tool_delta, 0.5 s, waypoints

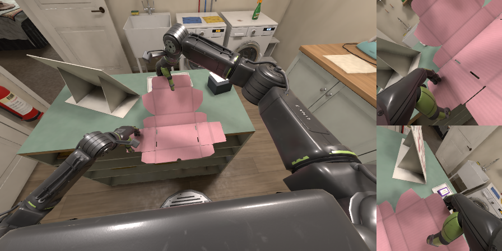R -101 369 500, 6 100 -7, -62 9 78, 80, tips 15 -1 124, 21 95 125, 4 95 125, -12 95 122, -28 95 107. L -256 536 281, 1 100 3, -2 3 -100, 70, tips 15 -4 124, 24 -89 125, 6 -89 125, -10 -40 66, -21 -39 59. Base. Head -6 55. Camera 1402, 0 82 58, 100 0 0

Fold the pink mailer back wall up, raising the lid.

R538426471498499488499t500501500i500500500m500500499r500500500l500500500 L499505517493501500507t500500501i500500500m501487503r500500499l500500500 B500500500
